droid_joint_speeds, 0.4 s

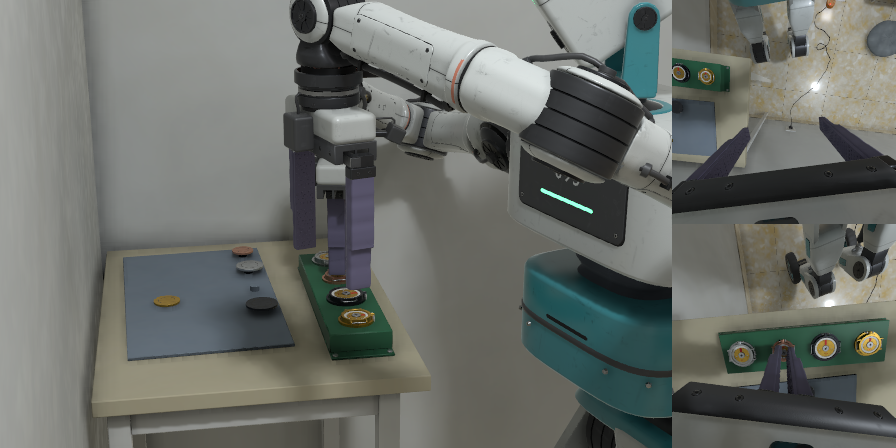R joints -30 76 50 136 -85 112 -113, 260 -390 854, 0 0 -100, 49 87 0, 11. L joints 117 6 -88 73 -65 102 -109, 440 -16 1014, 0 0 -100, 0 100 0, 128. Torso joints 234. Base. Camera 902 1015 1414, -39 -87 -31, -91 42 -1

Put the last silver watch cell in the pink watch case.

[0.00, -0.01, -0.01, 0.00, -0.02, -0.01, 0.00, 0.87, 0.00, 0.00, 0.00, 0.00, 0.00, 0.00, 0.00, 0.00, 0.000, 0.000, 0.000, 0.000]
